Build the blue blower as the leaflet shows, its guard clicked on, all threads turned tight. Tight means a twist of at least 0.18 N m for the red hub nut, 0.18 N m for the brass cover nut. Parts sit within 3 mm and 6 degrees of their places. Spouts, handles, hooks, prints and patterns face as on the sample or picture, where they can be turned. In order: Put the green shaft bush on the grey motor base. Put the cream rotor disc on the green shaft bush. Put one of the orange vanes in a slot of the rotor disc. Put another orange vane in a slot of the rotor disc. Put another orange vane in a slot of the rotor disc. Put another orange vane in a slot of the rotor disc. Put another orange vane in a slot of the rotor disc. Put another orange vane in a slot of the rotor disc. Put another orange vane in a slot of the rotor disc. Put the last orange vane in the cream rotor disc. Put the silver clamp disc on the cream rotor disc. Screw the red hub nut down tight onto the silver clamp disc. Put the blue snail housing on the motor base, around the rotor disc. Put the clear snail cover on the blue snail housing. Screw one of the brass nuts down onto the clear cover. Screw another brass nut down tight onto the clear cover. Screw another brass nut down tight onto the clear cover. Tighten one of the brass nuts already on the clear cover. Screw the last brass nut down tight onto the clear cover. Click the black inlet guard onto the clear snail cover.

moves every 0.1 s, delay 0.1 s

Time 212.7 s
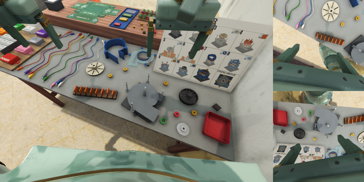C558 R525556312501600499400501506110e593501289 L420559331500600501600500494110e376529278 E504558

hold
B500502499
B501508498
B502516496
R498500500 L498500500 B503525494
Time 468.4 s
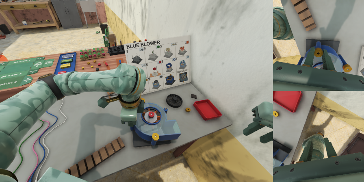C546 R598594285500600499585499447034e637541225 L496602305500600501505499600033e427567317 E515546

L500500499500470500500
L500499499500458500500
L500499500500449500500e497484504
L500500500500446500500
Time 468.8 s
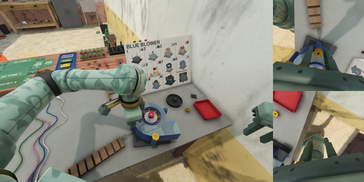C546 R598594285500600499585499447034e637541225 L496602304500600501463500593033e426563318 E515546

L499500499500447500500
L499499499500446500500e498484503
L500499500500446500500
L500499500500446500500
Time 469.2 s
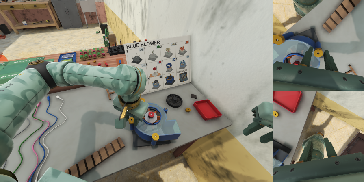C546 R598594285500600499585499447034e637541225 L496602304500600501407500537033e425555319 E515546

L500499500500446500500
L500500499500446500500e500486501
L500500500500445500500
L500499500500446500500
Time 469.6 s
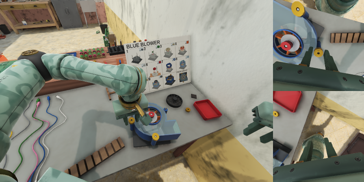C546 R598594285500600499585499447034e637541225 L496602304500600501410501456033e425548320 E515546

L500499499500446500500
L500499499500446500500e500486501
L500499500500446500500
L500500500500446500500
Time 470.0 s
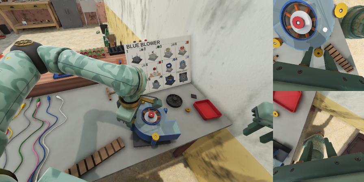C546 R598594285500600499585499447034e637541225 L496602304501600501471501404033e426541321 E515546

L500500499500446500500
L499499499500445500500
L499499500500446500500e501488499
L500500500500446500500
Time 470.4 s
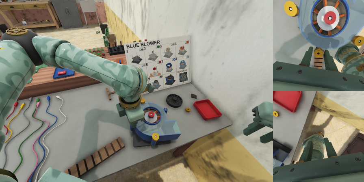C546 R598593285500600499585499447034e637541225 L496602304500600501551501414033e427533320 E515546

L500500499500447500500
L500499499500454500500
L500499499500463499500
L500500500500478499500
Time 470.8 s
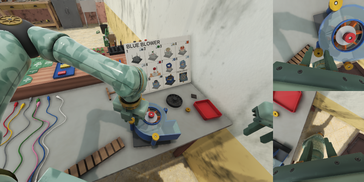C546 R598593285500600499585499447034e637541225 L496602304500600501596500474033e428527320 E515546

L500500500500491500467
L500499500500498500500
L500499499500504500500
L500499499500516500500
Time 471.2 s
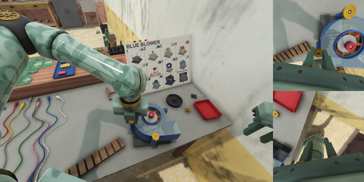C546 R598593285500600499585499447034e637541225 L496602304501600501600499494023e429526319 E515546

L500499499500529500500
L500500499500542500500
L500500499500550500500
L500500499500554500500e495519502
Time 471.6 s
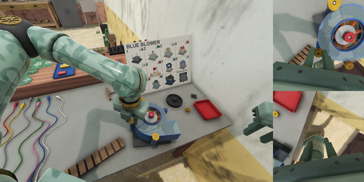C546 R598593285500600499585499447034e637541225 L496602304501600501589500455023e428529320 E515546

L500500499500554500500
L500500500500555500500
L500500500500555500500
L500500500500555500500
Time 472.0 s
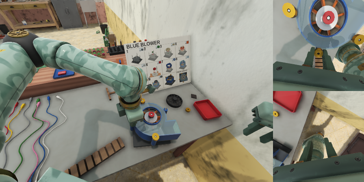C546 R598594285500600499585499447034e637541225 L496602304501600501528501404023e426536320 E515546

L500500500500555500500e498518500
L500500500500555500500
L500499500500555500500
L500500500500555500500
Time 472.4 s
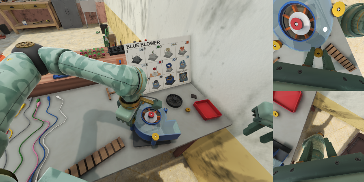C546 R598594285500600499585499447034e637541225 L496603304501600501448501415023e426544321 E515546

L500500500500555500500
L500500500500556500500e500520498
L500500500500554500500
L500500500500555500500
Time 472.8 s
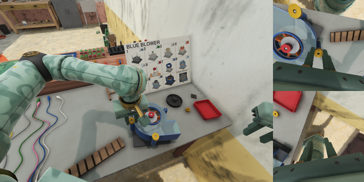C546 R598594285500600499585500447034e637541225 L496603304500600501402500482023e425551320 E515546

L500500500500555500500
L500500500500554500500
L500500500500554500500e502518497
L500500500500555500500
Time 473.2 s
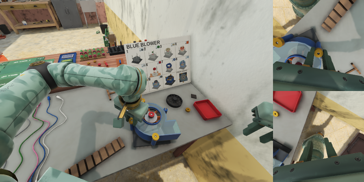C546 R598594285500600499585499447034e637542225 L496603305500600501420500561023e426558319 E515546

L500500500500554500500e503520495
L500500500500547500500
L500500500500538500500
L500499500500521500500
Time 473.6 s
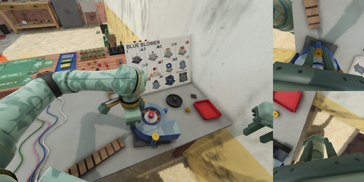C546 R598594285500600499585500447034e637541225 L496603305500600501486499599023e427566317 E515546

L500499500500507500500
hold
hold
L500499500500498500510
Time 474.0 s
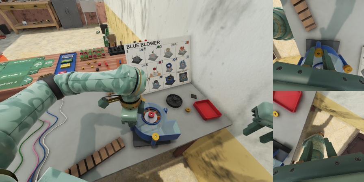C546 R598594285500600499585499447034e637542225 L496603305500600500506500600023e427567317 E515546

L500499500500495500500
L500500499500483500500
L500500499500469500500
L500499499500458500500e497489503
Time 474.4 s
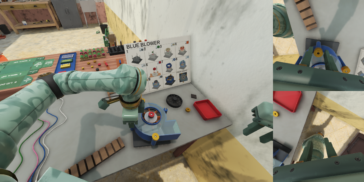C546 R598594285500600499585499447034e637542225 L496603305500600500493500600033e427566317 E515546

L500499500500450500500
L500500499500446500500
L500500500501445500500
L499499500500446500500e498485503
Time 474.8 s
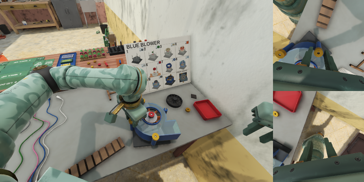C546 R598594285500600499585499447034e637542225 L496603305500600500429500570033e426559319 E515546

L499499500500446499500
L500499499500446500500
L500499499500445500500
L500499499500446500500
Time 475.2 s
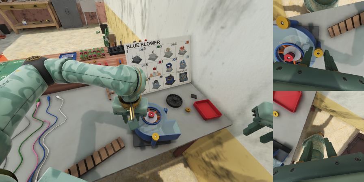C546 R598594285500600499585499447034e637541225 L496603304501600501400501496033e425552320 E515546

L500499500500446500500e500487501
L500500500500446500500
L500500500500446500500
L500499499500446500500
